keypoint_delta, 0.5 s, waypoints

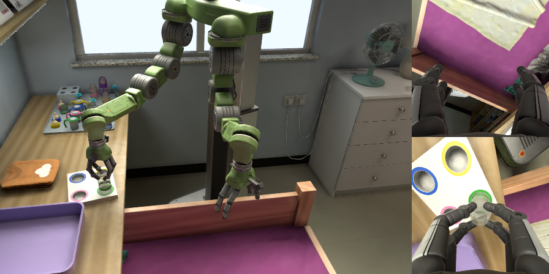R -391 871 1054, 0 100 0, 99 0 -10, 10, tips 19 -13 146, 18 13 145, -18 14 146, -18 -14 145. L 131 783 819, 0 100 0, -78 0 -62, 126, tips 18 74 147, 18 -74 147, -18 -74 147, -18 74 147. Base. Camera 977, 2 54 84, 100 -3 0

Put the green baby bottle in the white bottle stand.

R500506500510500499490500501t499504499i500494498m500494498r500506498 L500500500500500500500500500 B500500500
